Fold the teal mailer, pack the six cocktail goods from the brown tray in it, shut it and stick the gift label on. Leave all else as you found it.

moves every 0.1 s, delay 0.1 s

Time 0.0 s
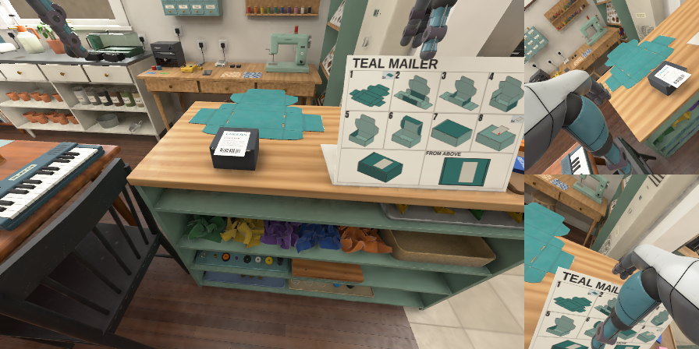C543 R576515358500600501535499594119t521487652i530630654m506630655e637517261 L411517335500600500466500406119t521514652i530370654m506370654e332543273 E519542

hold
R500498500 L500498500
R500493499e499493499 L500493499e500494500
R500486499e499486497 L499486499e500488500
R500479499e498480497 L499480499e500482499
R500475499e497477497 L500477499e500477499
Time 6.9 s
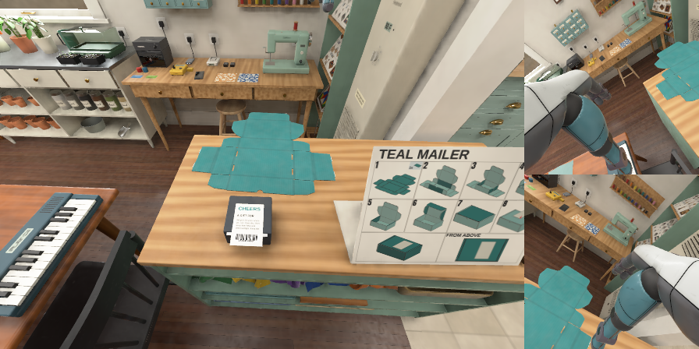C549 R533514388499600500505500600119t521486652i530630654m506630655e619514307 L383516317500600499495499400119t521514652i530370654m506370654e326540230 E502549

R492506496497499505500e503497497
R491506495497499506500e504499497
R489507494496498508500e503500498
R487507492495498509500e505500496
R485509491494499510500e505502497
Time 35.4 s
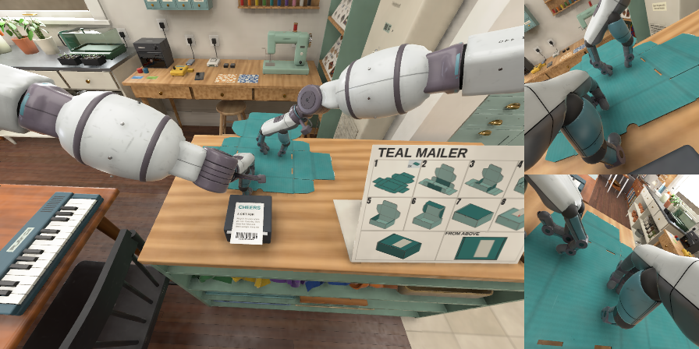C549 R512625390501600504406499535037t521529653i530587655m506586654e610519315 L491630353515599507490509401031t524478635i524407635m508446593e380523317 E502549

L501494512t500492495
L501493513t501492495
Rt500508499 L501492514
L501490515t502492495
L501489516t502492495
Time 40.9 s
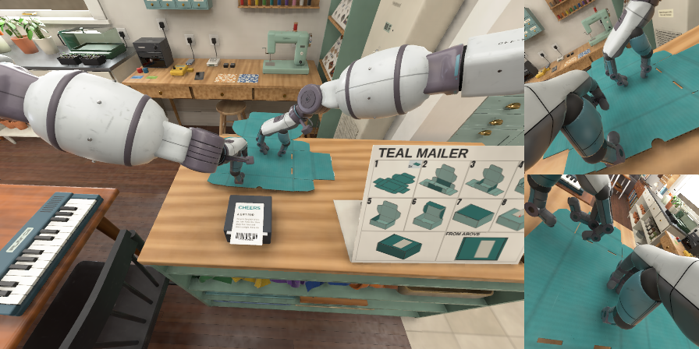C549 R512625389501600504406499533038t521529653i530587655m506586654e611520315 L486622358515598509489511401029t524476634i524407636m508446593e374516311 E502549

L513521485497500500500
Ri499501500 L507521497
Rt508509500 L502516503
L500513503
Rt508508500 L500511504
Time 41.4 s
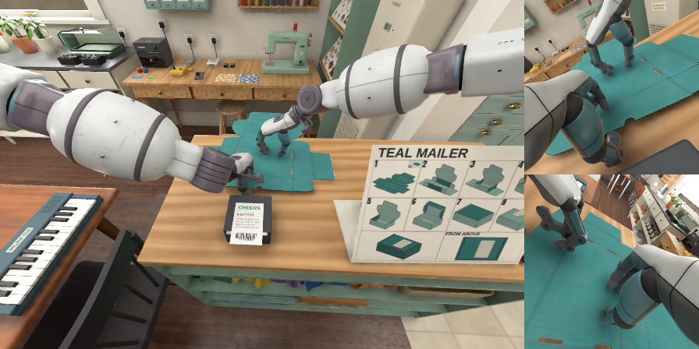C549 R512625389501600504406500533037t521529653i530587654m506586654e611519315 L490629351515599506489508401029t524476634i524407636m508446593e378521315 E502549

L500508507499500500500
Ri499500501 L500505509
L500504510
L500502510
L500500511500500500500
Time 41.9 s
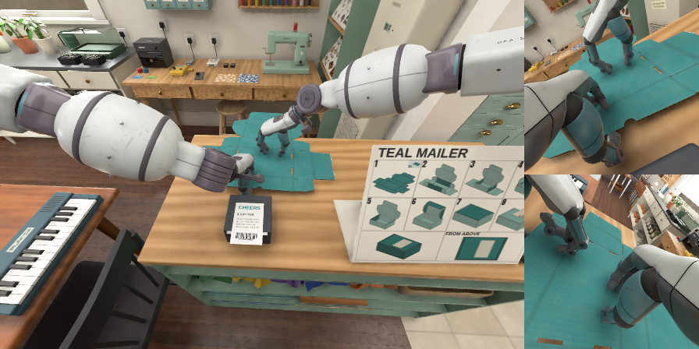C549 R512625389501600504406500533037t521529654i530587655m506586654e610519315 L490631352515599506489507401030t524477634i524408635m508446593e379522316 E502549

L500497512502500500500
Ri500501500 L498494514503500500500t499498499
L496492515503500500500
L493491516
Rt508507499 L490490517
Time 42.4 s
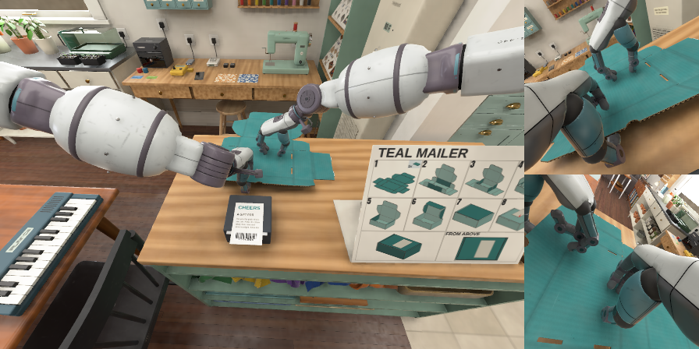C549 R512625389501600504406500533037t521529653i530587654m506586654e610519315 L489627357515598510489512401030t524477634i524407635m508446593e378521315 E502549

L489487521
L490485525t499498499
Ri499500501 L493488526
Rt509507500 L496494524t498498498
L497497523t498498498
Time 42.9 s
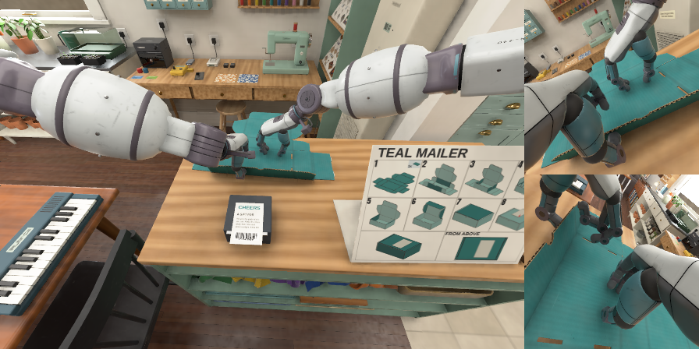C549 R512625389501600504406499533037t521529653i530587655m506586654e610519315 L485620366515598510489512401030t525477634i524407635m508446593e375515312 E502549

L498498523500500500500
L500502527502500499500
L501506530503500499500t498498499
L501507523
hold
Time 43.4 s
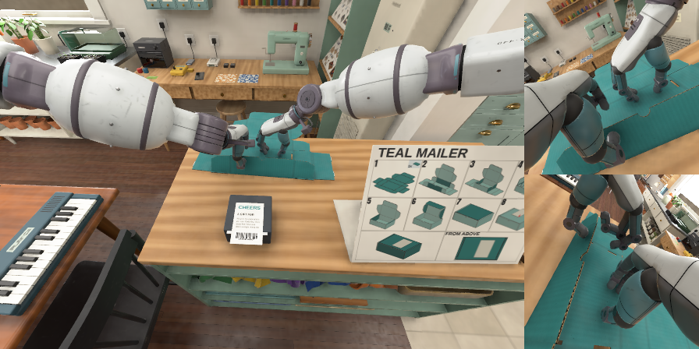C549 R512625389501600504406499533037t521529653i530586655m506586654e611520315 L485620377516598513489515402030t524477633i524407635m508446593e378515314 E502549

Rt509507499 L500503506t499498499
Lt500498499
Ri500501500
Lt500499500
L500504505
Rt509506500 L500505507
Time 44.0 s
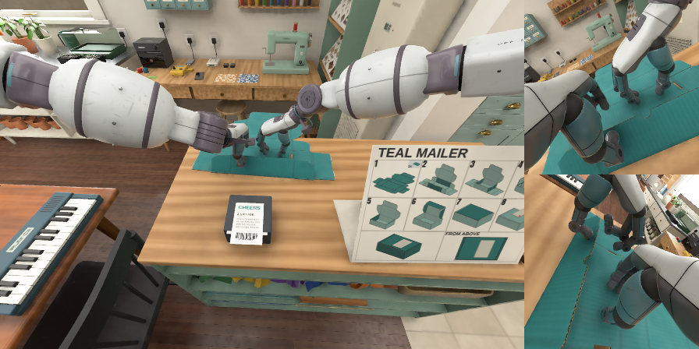C549 R512625389501600504406499533037t521529653i530587655m506586654e611520315 L485620378516598514489515402028t523475633i524407635m508446593e378515314 E502549

L500507508500501500500t501500500
hold
L500504503
L499500490498500500500t500501501
L497497477496500500500
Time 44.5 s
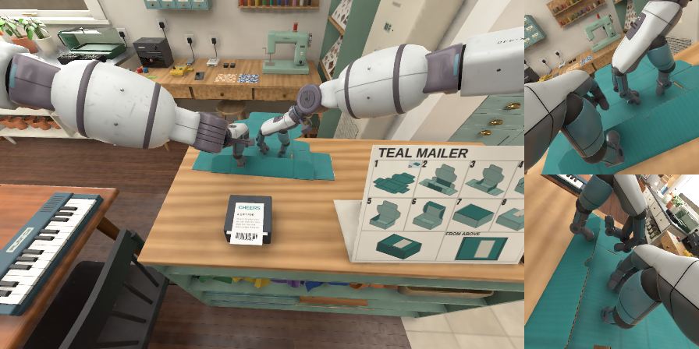C549 R512625389501600504406500533038t521529653i530587654m506586654e610519315 L485620379516598514488516402028t524475633i524407635m508446593e378516314 E502549

Ri499500501 L496500471
L496506472
L497511476t501500500
L497509481
L493495488
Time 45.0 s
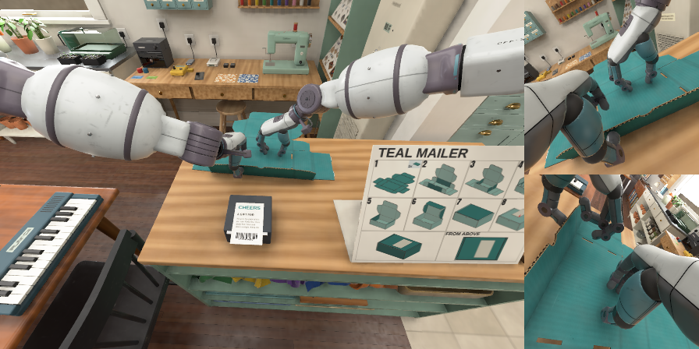C549 R512625389501600504406499533038t521529653i530586655m506586654e611520315 L484620364516598511489513402029t524476634i524407635m508446593e373515310 E502549

Ri499501500 L491481494
Rt508507500 L493484499t499500500
hold
hold
hold
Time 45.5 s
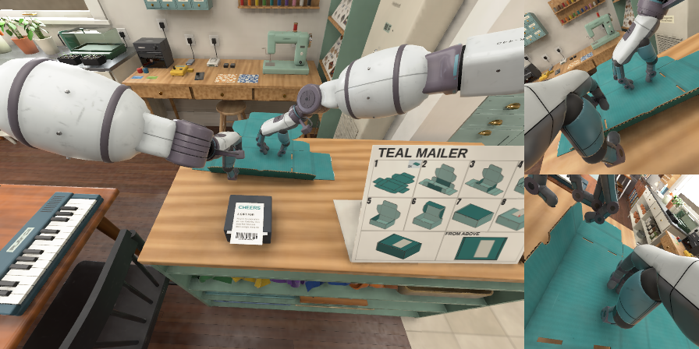C549 R512625390501600504406500533037t521529653i530587654m506586654e610519315 L480614359516598511489513402029t524476634i524407635m508446593e369512306 E502549

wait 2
L500502504
hold
L501502504
Ri499501501
Rt509506500
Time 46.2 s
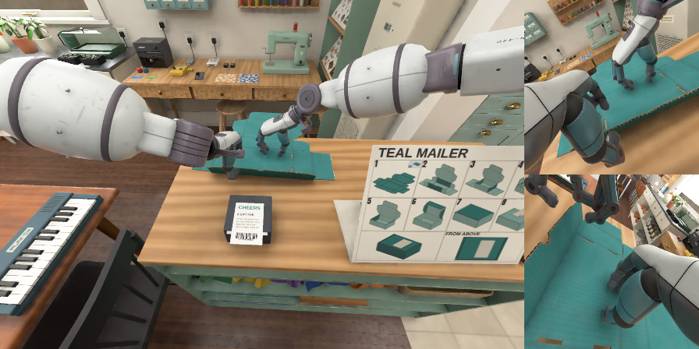C549 R512625389501600504406500533037t521529654i530587654m506586654e610519315 L481614359516598511488513401029t524476634i524407635m508446593e369512306 E502549

hold
R502524499 L497497504
R502517499 L492485504
R500511493499500500500 L489475504
R498508481499497498500t508505499 L488472504e489484482
